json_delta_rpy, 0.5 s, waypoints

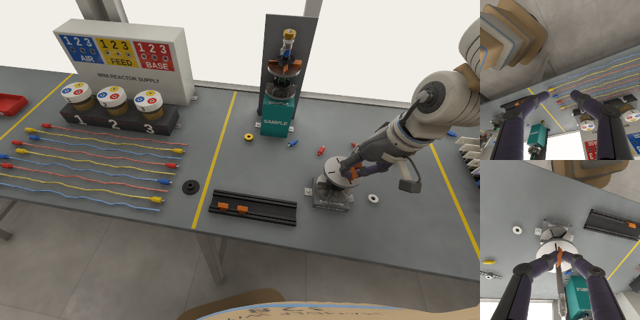R 310 -325 151, 21 6 -98, 20 97 11, 0, tips 0 -6 145, 0 8 146. L 337 310 269, 18 -19 -97, 71 70 0, 33, tips 0 25 146, 0 -25 147. Base. Head -14 52. Camera 92 -17 566, 60 -15 -79, -24 -97 0

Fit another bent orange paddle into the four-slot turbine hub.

{"right": {"position": {"x": -1.5, "y": -7.9, "z": -4.7}, "rotation": {"roll": 5.9, "pitch": -2.5, "yaw": 8.6}, "thumb": {"thumb_x": 0.0, "thumb_y": 12.1, "thumb_z": -6.3}, "index": {"index_x": 0.0, "index_y": -21.9, "index_z": -11.7}}, "left": {"position": {"x": 0.3, "y": -1.1, "z": 0.3}, "rotation": {"roll": 0.2, "pitch": -0.1, "yaw": 0.0}, "grip": 0.27, "thumb": {"thumb_x": 0.0, "thumb_y": 0.2, "thumb_z": 0.1}, "index": {"index_x": 0.0, "index_y": -0.4, "index_z": 0.3}}, "head": {"pan": 0.0, "tilt": -0.2}}
